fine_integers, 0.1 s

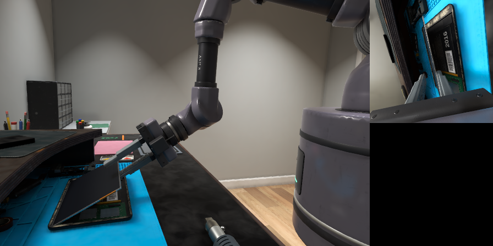R 542 206 828, 57 63 -53, -35 -39 -85, 29. Camera 132 582 1017, 50 -85 -14, -86 -51 3
54190,20560,82807,-20138,7655,-4317,2858

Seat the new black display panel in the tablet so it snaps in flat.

54106,20390,81960,-20614,7863,-4107,2848
